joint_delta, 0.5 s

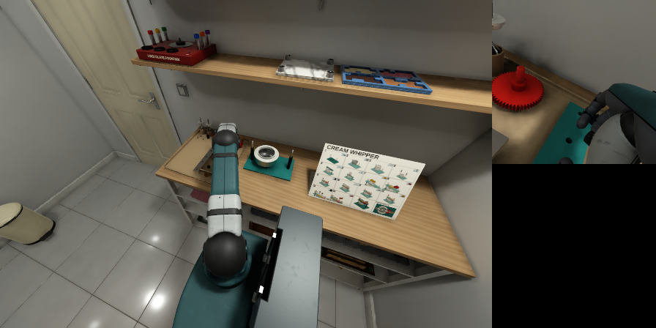R joints 67 69 57 14 32, 394 -698 46, 34 1 -94, -3 -100 -2, 26, tips 16 18 107, 16 75 107, 7 43 74. Torso joints 704. Base. Head -70 47. Camera -33 99 796, 23 -64 -73, -94 -35 0

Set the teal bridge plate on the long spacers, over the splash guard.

R499533479487511501t500500500i499500501m500500500 B500500500
